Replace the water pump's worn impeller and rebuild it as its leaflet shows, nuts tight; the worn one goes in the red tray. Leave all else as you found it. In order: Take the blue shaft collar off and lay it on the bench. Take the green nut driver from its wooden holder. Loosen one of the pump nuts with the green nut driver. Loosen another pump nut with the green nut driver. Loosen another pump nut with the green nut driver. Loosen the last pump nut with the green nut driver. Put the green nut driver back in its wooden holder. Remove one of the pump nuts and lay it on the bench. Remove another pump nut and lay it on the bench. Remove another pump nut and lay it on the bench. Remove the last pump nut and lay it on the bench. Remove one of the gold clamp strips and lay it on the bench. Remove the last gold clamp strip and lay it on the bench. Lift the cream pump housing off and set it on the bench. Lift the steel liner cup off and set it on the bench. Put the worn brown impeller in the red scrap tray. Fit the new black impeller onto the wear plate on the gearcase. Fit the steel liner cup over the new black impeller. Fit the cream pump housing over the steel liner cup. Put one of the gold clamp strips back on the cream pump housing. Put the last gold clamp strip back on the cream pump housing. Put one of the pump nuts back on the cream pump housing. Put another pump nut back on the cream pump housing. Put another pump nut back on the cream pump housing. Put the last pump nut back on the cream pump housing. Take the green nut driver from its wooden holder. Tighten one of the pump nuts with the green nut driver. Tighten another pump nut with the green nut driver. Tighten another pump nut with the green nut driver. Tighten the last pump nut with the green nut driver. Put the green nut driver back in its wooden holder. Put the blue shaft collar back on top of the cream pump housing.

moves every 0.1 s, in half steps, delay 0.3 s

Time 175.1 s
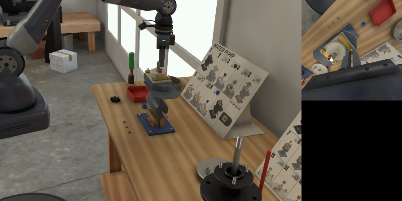C526 R514616572500600500502500600009e436532548

R418504452500596500500
R409526447500602500500
R411546447498604500500
R420566454498602502500
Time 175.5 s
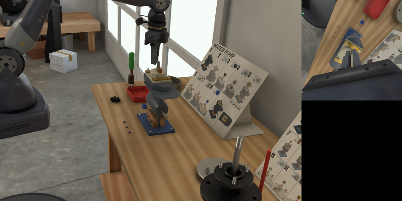C526 R505613566500600500546500589009e429527546

R427580459498604500500
R440592465498604500500
R451598473500604500500
R462606479500604500500
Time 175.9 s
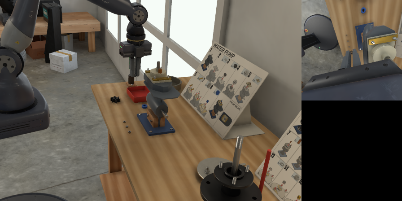C526 R486625556500600500595500531009e418519540

R471610482498606500500
R480610487498606500500
R487604492500600498500
R493590497500586498500
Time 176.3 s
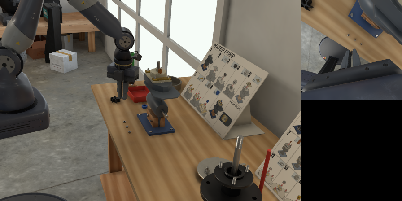C526 R477647550500600500590500456009e422522540

R496572499500568500500
R498548498500538500500
R498530498500514500500
R500518500
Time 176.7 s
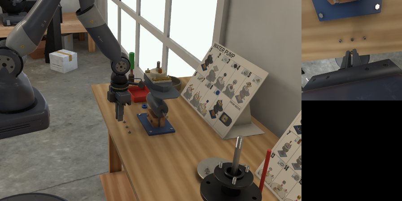C526 R475668549500600500541500409009e437532542

R500514500
hold
hold
R498500500500500498510
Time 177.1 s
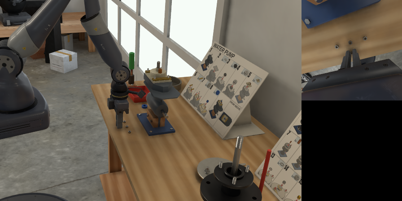C526 R474675549499600500530500405009e443537543

hold
R500498498
R500498498
hold
hold
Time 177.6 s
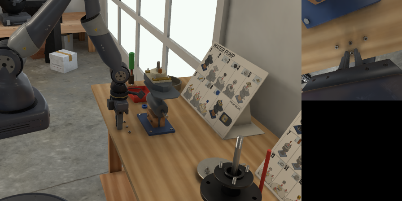C526 R474675549500600500530500405019e443538543

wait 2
R498490500
R498478500
R496462499500512500500
R491444497500526500500
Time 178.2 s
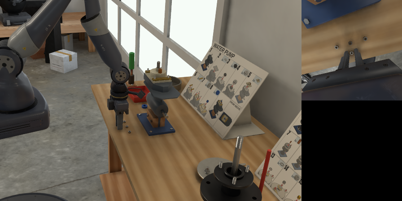C526 R474675549500600500530500405019e443538543

R479420497500538500500
R465402497500546500540
R458392500500550500540
R456390505500552502540
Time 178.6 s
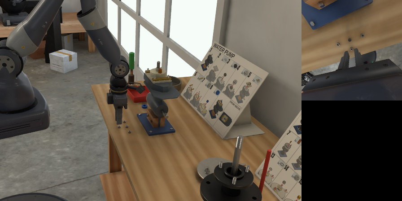C526 R474669549500600500524500403019e437532542

R472388512500552502540
R495388519500550500540
R527396528498550500533
R556406538498550502500
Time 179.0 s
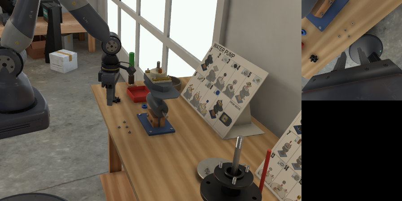C526 R466645549500600500485500401042e415518539

R581422542500550502500
R595438542500552500500
R606454542500552500500
R607468540500550500500
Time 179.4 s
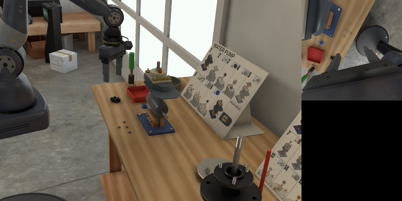C526 R470622555500600500450500414078e403514538

R609488538500550500500
R598508533500550498500
R570526524500542498500
R538534512500532498500
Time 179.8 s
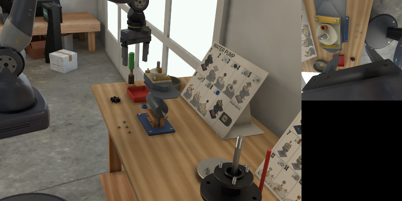C526 R491611564500600500421499439084e416519542

R515524504502518498500
hold
hold
hold
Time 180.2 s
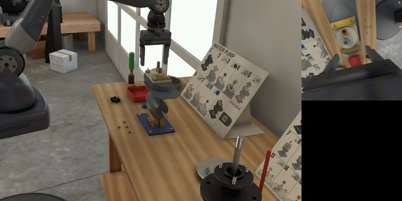C526 R507615569499600499406499467084e430528547

R498512500500500500500
R498522500
R500522498
R500514498
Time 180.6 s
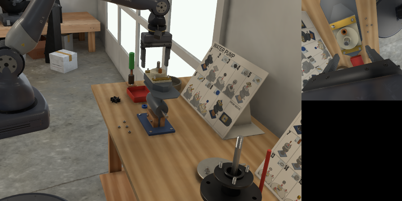C526 R507616569500600500405500469084e431528547

R498508498
R498506500500500500460
R498502500500500500460
R500500498500500500460
